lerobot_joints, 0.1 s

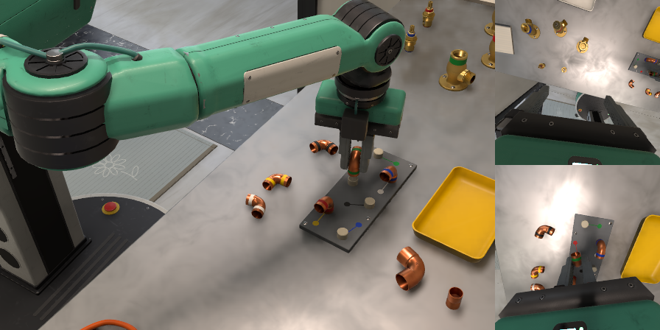R joints 91 5 -98 69 -86 82 -40, 654 60 49, 0 0 -100, 97 24 0, 16. L joints 117 56 -104 92 105 -97 36, 602 374 245, 0 0 -100, 0 -100 0, 110. Torso joints 591. Camera 904 -583 688, -41 60 -69, 85 52 -5
{"right_j1.pos": 91.1, "right_j2.pos": 4.8, "right_j3.pos": -98.3, "right_j4.pos": 69.0, "right_j5.pos": -86.0, "right_j6.pos": 82.4, "right_j7.pos": -39.9, "right_grip.pos": 15, "left_j1.pos": 116.6, "left_j2.pos": 55.7, "left_j3.pos": -104.3, "left_j4.pos": 92.2, "left_j5.pos": 105.0, "left_j6.pos": -97.2, "left_j7.pos": 35.6, "left_grip.pos": 100, "t1.pos": 590.5}

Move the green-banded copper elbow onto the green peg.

{"right_j1.pos": 91.5, "right_j2.pos": 4.7, "right_j3.pos": -97.6, "right_j4.pos": 68.7, "right_j5.pos": -85.4, "right_j6.pos": 82.3, "right_j7.pos": -32.5, "right_grip.pos": 0, "left_j1.pos": 116.6, "left_j2.pos": 55.7, "left_j3.pos": -104.3, "left_j4.pos": 92.2, "left_j5.pos": 105.0, "left_j6.pos": -97.2, "left_j7.pos": 35.6, "left_grip.pos": 100, "t1.pos": 590.5}
